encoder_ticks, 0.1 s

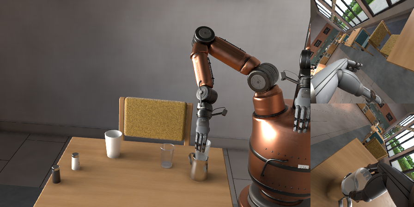R joints 108 45 69 139 -130 22 55, 313 -362 152, -1 1 -100, 100 9 -1, 55, tips 13 8 104, 17 75 105, 3 75 105, -10 70 102. L joints -78 47 -68 97 18 33 10, 505 -32 411, 0 0 -100, -100 0 0, 81, tips 13 10 103, 18 -89 104, 3 -89 105, -11 -90 102. Torso joints 158. Camera 1767 -134 952, -88 -27 -39, -32 95 5
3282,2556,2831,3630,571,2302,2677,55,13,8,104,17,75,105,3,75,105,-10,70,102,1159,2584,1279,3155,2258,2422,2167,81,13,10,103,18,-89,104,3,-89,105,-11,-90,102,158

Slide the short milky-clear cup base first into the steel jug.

3279,2572,2825,3630,559,2311,2676,40,14,17,104,17,69,105,3,71,104,-10,71,102,1159,2583,1279,3155,2258,2421,2167,81,13,10,103,18,-89,104,3,-89,105,-11,-90,102,158
